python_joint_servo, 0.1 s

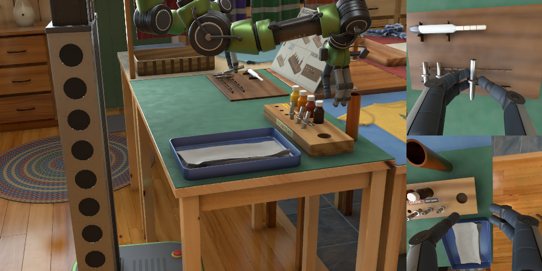R joints 13 20 83 41 -112 84, 570 -265 967, 0 0 -100, 11 -99 0, 53, tips 0 -35 145, 12 34 147, -12 34 146. L joints 41 1 94 33 -106 53, 427 438 883, 20 14 -97, 4 -99 -14, 11, tips 0 14 144, 12 -15 146, -12 -14 147. Torso joints 748. Base. Camera 74 -1561 1389, 10 93 -36, 99 -12 -3
right.servo_j([0.226, 0.357, 1.441, 0.713, -1.958, 1.461])
right.gripper.move(0.053)
right.move_thumb(0.000, -0.035, 0.145)
right.move_index(0.012, 0.034, 0.147)
right.move_middle(-0.012, 0.034, 0.146)
left.servo_j([0.710, 0.024, 1.640, 0.571, -1.852, 0.923])
left.gripper.move(0.011)
left.move_thumb(0.000, 0.014, 0.144)
left.move_index(0.012, -0.015, 0.146)
left.move_middle(-0.012, -0.014, 0.147)
torso.move(0.748)
base.move(0.000, 0.000, 0.000)

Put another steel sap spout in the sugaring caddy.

right.servo_j([0.226, 0.357, 1.440, 0.713, -1.957, 1.461])
right.move_index(0.012, 0.035, 0.147)
right.move_middle(-0.012, 0.035, 0.146)
left.servo_j([0.636, -0.075, 1.749, 0.720, -1.778, 0.869])
left.gripper.move(0.000)
left.move_thumb(0.000, 0.001, 0.140)
left.move_index(0.012, -0.003, 0.142)
left.move_middle(-0.012, -0.001, 0.142)
